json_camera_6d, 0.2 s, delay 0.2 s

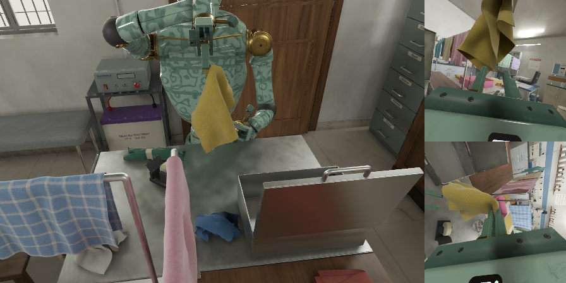R -18 -208 804, 4 94 -33, -1 -33 -95, 3. L 25 -31 959, -58 10 -81, -79 -34 51, 36. Base. Camera 769, -3 -81 -59
{"right": {"position": [-0.018, -0.208, 0.804], "rotation": [0.999, -0.039, 0.007, -0.006, -0.326, -0.945], "gripper": 0.003}, "left": {"position": [0.025, -0.031, 0.959], "rotation": [0.227, -0.933, -0.280, -0.786, -0.345, 0.513], "gripper": 0.036}, "base": [0.000, 0.000, 0.000]}

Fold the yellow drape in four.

{"right": {"position": [-0.018, -0.207, 0.803], "rotation": [0.999, -0.039, 0.007, -0.006, -0.326, -0.945], "gripper": 0.004}, "left": {"position": [0.004, -0.025, 0.927], "rotation": [0.217, -0.932, -0.291, -0.785, -0.343, 0.515], "gripper": 0.036}, "base": [0.000, 0.000, 0.000]}
